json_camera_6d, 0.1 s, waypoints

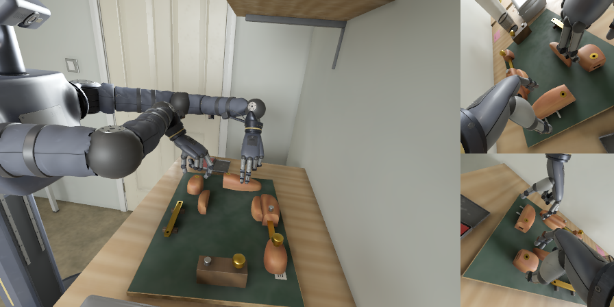R -118 63 761, -8 91 40, 98 15 -14, 62, tips 15 8 124, 24 85 125, 7 86 125, -10 40 66, -21 39 60. L 52 61 799, -7 83 56, 7 -56 83, 90, tips 15 6 124, 23 -99 126, 6 -99 125, -10 -40 66, -21 -39 60. Base. Camera 461, 8 -91 -41
{"right": {"position": [-0.118, 0.063, 0.761], "rotation": [0.187, -0.385, 0.904, 0.979, 0.147, -0.140], "gripper": 0.062, "thumb": [0.015, 0.008, 0.124], "index": [0.024, 0.085, 0.125], "middle": [0.007, 0.086, 0.125], "ring": [-0.010, 0.040, 0.066], "little": [-0.021, 0.039, 0.060]}, "left": {"position": [0.052, 0.061, 0.799], "rotation": [-0.995, -0.097, 0.018, 0.069, -0.556, 0.828], "gripper": 0.090, "thumb": [0.015, 0.006, 0.124], "index": [0.023, -0.099, 0.126], "middle": [0.006, -0.099, 0.125], "ring": [-0.010, -0.040, 0.066], "little": [-0.021, -0.039, 0.060]}, "base": [0.000, 0.000, 0.000]}

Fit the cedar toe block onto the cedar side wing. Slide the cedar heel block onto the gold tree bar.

{"right": {"position": [-0.120, 0.068, 0.763], "rotation": [0.184, -0.383, 0.905, 0.980, 0.141, -0.139], "gripper": 0.052, "thumb": [0.015, 0.013, 0.124], "index": [0.024, 0.081, 0.125], "middle": [0.007, 0.081, 0.125], "ring": [-0.010, 0.039, 0.065], "little": [-0.021, 0.039, 0.060]}, "left": {"position": [0.051, 0.066, 0.800], "rotation": [-0.995, -0.094, 0.014, 0.064, -0.558, 0.827], "gripper": 0.068, "thumb": [0.015, -0.006, 0.124], "index": [0.023, -0.089, 0.126], "middle": [0.006, -0.087, 0.125], "ring": [-0.010, -0.040, 0.066], "little": [-0.021, -0.039, 0.059]}, "base": [0.000, 0.000, 0.001]}
